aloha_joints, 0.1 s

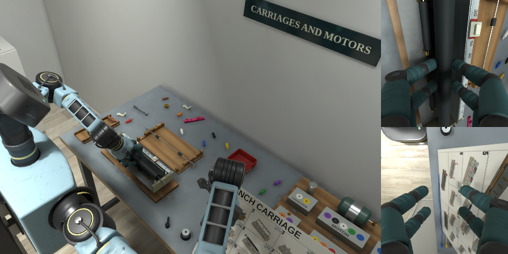R joints 108 91 -91 119 -82 105 -150, 363 -391 240, 0 0 -100, 100 -1 0, 44, tips 18 -30 131, 19 30 131, -19 30 131, -19 -30 131. L joints 83 44 -103 130 -137 80 93, 432 107 84, 50 0 -87, 87 -1 50, 17, tips 19 16 130, 19 -17 130, -19 -17 130, -19 16 130. Torso joints 704. Base. Camera -60 -666 1039, 54 52 -66, 71 -71 3
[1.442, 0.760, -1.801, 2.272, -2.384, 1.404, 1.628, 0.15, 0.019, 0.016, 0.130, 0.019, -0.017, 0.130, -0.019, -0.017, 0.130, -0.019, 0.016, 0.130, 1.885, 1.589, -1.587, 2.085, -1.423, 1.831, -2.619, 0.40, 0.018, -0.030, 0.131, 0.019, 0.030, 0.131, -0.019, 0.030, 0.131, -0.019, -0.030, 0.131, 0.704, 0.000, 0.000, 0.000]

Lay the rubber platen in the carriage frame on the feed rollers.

[1.430, 0.756, -1.810, 2.267, -2.402, 1.400, 1.635, 0.02, 0.019, 0.004, 0.125, 0.019, 0.004, 0.121, -0.019, 0.003, 0.121, -0.019, -0.003, 0.121, 1.885, 1.590, -1.587, 2.086, -1.424, 1.831, -2.619, 0.40, 0.018, -0.031, 0.131, 0.019, 0.030, 0.131, -0.019, 0.030, 0.131, -0.019, -0.030, 0.131, 0.704, 0.000, 0.000, 0.000]
